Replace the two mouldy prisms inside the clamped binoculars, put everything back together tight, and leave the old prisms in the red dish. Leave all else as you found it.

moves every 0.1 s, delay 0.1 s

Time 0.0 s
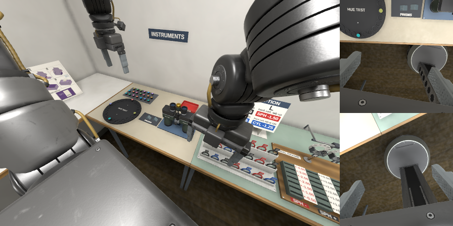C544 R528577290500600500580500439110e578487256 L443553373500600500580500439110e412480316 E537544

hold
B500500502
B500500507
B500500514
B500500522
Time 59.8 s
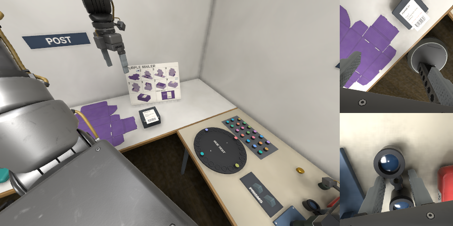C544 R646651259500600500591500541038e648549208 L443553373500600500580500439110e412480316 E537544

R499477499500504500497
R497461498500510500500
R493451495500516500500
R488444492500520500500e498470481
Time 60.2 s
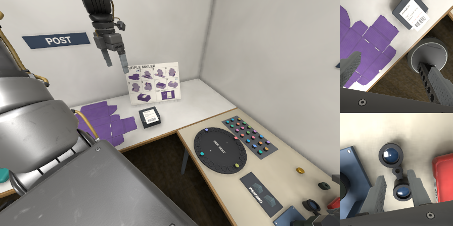C544 R645638259500600500596500529035e648543203 L443553373500600500580500439110e412480316 E537544

R483445488500522501500e496468481
R478447485500523501500e493463481
R474449482499523500500e492463480
R470452479499524500500e489462481
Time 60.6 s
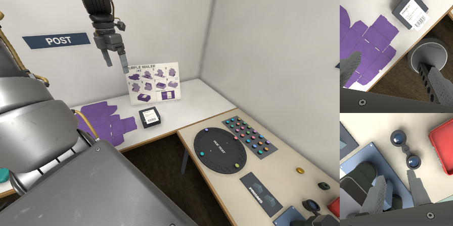C544 R636616253500600501600500498035e646529195 L443553373500600500580500439110e412480317 E537544

R468455478499526501500e489467480
R469464479499527501500e490474482
R473474481499527501500e490477484
R479489486499527501500e493484490
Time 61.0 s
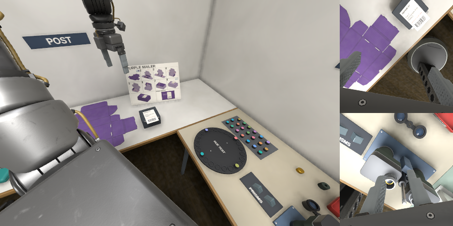C544 R625601245500600501593500462035e642517188 L443553373500600500580500439110e412480317 E537544

R486503491499526501500e498494496
R493519495499517501500
R498528499
R499526500
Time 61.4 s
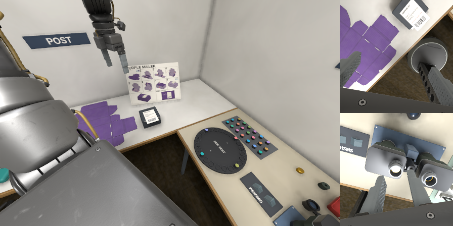C544 R621607242500600500580500441035e642519188 L443553373500600500580500439110e412480317 E537544

R500518500
R499509500
R499504500501500500465
hold
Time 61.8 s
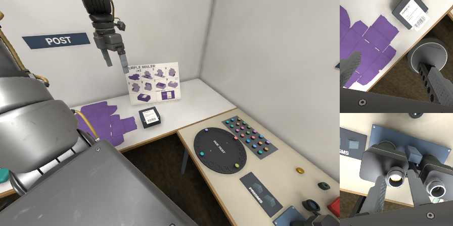C544 R621612242500600500581500441035e644522190 L443553373500600500580500439110e412480317 E537544

hold
hold
hold
hold
R501500500500476500500
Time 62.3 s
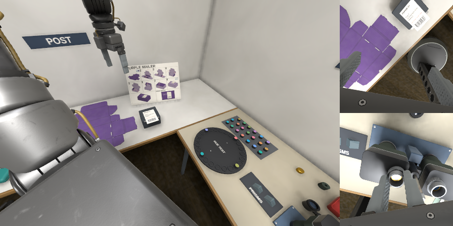C544 R620612242499600501580501441024e644522190 L443553373500600500580500439110e412480317 E537544

R501499500500451500500e499498501
R500499499500438499500
R501499499501438499500
R501499499501437500500e499500499
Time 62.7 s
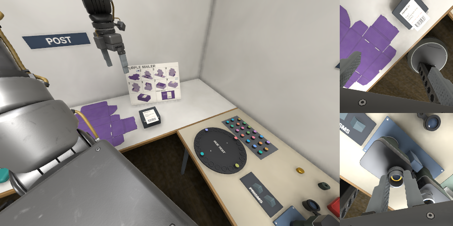C544 R620612242500600500600500500024e644522189 L443553373500600500580500439110e412480316 E537544

R501499499500437500500
R501499500500438499500
R501499500500438499500e501500500
R501499500501438500500
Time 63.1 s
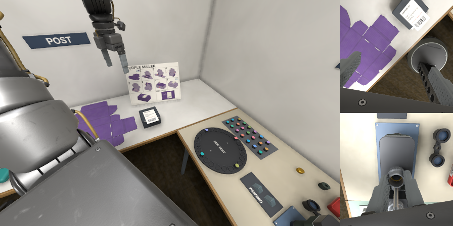C544 R621612242499600500563500577024e644522190 L443553373500600500580500439110e412480316 E537544

R501499500501438500500e500500498
R501499500501437499500
R501499500501438499500e499498500
R501499500501438500500
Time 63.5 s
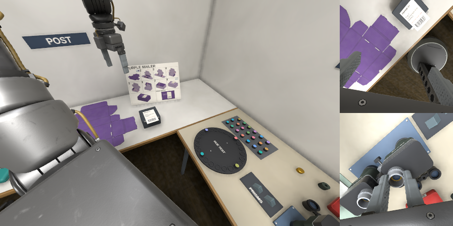C544 R621612242500600500482500598024e644522190 L443553373500600500580500439110e412480316 E537544

R501499500501438500500
R501499500501437500500e500500498
R501499500501438500500
R501499500501438500500
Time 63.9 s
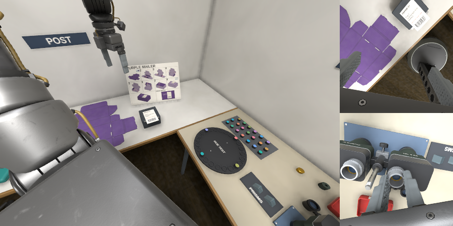C544 R621611242500600500413500550024e644522190 L443553373500600500580500439110e412480316 E537544

R501499500501437500500e500500498
R500499500501437500500
R500499500501438500500
R500499500501438500500e500500498
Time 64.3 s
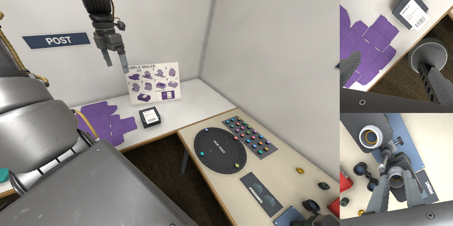C544 R620611242500600500406500465024e644523190 L443553373500600500580500439110e412480316 E537544

R500499500501438500500
R500499500500437500500
R500499500500442500500e500500499
R500499500500461500500
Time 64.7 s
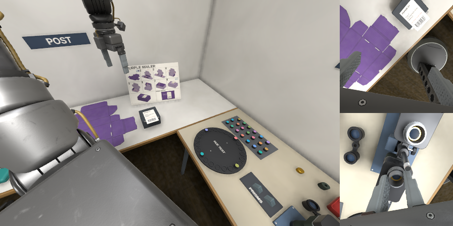C544 R620612242500600500466500406024e644523190 L443553373500600500580500439110e412481317 E537544

hold
R500499500500497500500
hold
hold
R500499500500500500510
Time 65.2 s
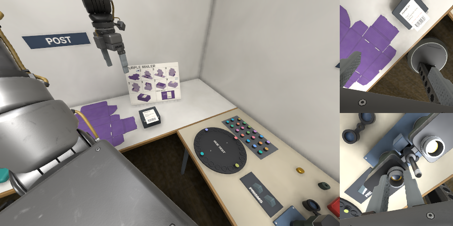C544 R620611242500600500489500401024e644523190 L443553373500600500580500439110e412480316 E537544

R500499500500500500509
hold
hold
R500499499500513500500
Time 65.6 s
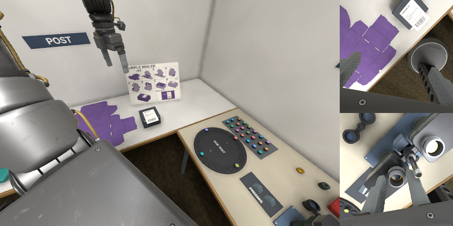C544 R621611242500600500489500401033e644523190 L443553373500600500580500439110e412480316 E537544

R500496499500537500500e499496498
R500495500500556500500e499495498
R500499500500563500500e499498500
R500502500500564500500
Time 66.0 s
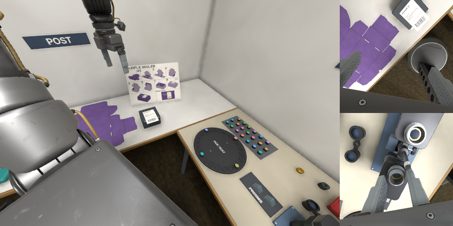C544 R621610242500600500431500428033e644522189 L443553373500600500580500439110e412480317 E537544

R500500500500565500500
R501495500500564500500e499496498
R500492500500564500500e497492499
R500492500500564500500e497493498
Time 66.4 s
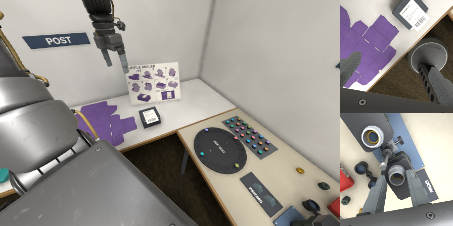C544 R621609242500600501400500508033e643521189 L443553373500600500580500439110e412480317 E537544

R499496499499564501500e499497499
R500499500500564501500e499499500
R500501500500563500500
R500501500499563500500
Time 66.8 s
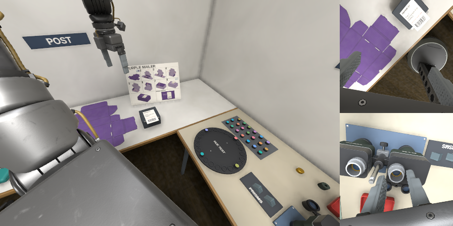C544 R621608242500600501444499583033e643520188 L443553373500600500580500439110e412481317 E537544

R500500500499564500500e500499501
R500500500500565500500
R500500500500564500500e499498499
R500503499500564500500
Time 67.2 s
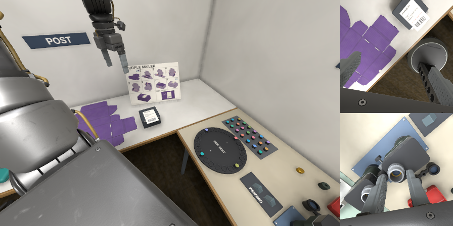C544 R621608242500600501530500595033e643520188 L443553373500600500580500439110e412480316 E537544

R500507500499564500500
R500508500499564501500e502503503
R500504501500564500500e501500501
R500500500500563500500e499498499
